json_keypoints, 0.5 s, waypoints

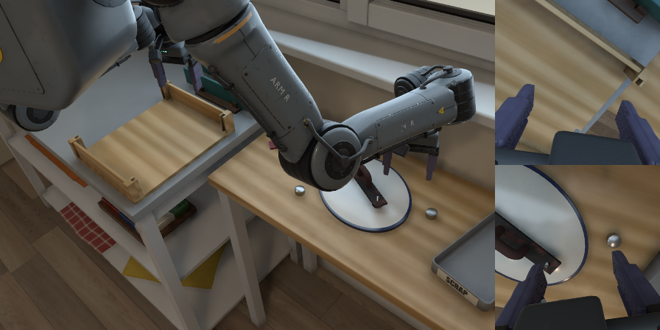R 355 -500 897, 1 0 -100, 5 -100 0, 76. L 454 92 982, 0 0 -100, 0 -100 0, 94. Base. Camera -420 -546 1643, 64 36 -68, 37 -92 -14
{"right": {"points": [354.3, -499.8, 1017.2, 352.6, -451.7, 897.3, 357.3, -547.4, 897.1]}, "left": {"points": [453.9, 92.3, 1102.0, 453.9, 35.4, 982.0, 453.9, 149.4, 982.0]}, "base": [0.0, 0.0, 0.000]}

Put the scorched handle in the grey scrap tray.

{"right": {"points": [374.2, -420.7, 1016.7, 405.8, -384.6, 896.8, 342.6, -456.6, 896.7]}, "left": {"points": [453.7, 92.3, 1101.6, 453.7, 35.3, 981.6, 453.7, 149.3, 981.5]}, "base": [-0.1, -0.2, 0.000]}
